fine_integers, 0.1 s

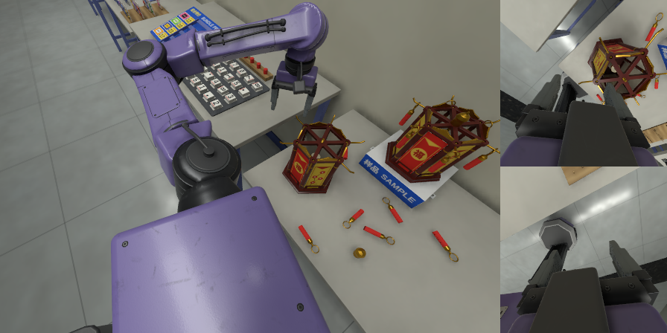R 331 -418 354, 0 0 -100, 0 -100 0, 94. L 352 466 296, 0 0 -100, 79 -62 0, 84. Base. Head 69 57. Camera 75 66 713, 19 50 -84, 93 -36 0
33117,-41842,35438,-31406,-27,-37,9400,35172,46609,29587,-28251,-13742,26,8372,0,0,0,12069,10005

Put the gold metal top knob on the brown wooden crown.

33076,-41921,35412,-31403,-22,-41,9400,35137,46568,29628,-28251,-13744,16,8372,2,0,900,12068,10006
